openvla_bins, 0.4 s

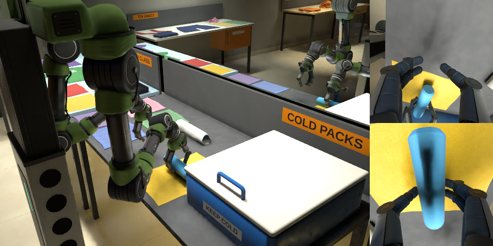R -28 184 1458, 4 91 42, -82 27 -51, 46, tips 0 -32 145, 12 32 147, -12 31 146. L -187 61 1582, 4 90 43, 67 -34 66, 34, tips 0 26 146, 12 -25 146, -12 -25 147. Base. Camera 1644, -4 -91 -42

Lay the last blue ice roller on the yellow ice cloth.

123 142 130 128 128 128 63 128 128 128 128 128 128 128 128 128 128 128 128 128 128 128 69 128 128 128 128 128 128 128 128 128 128 128 128
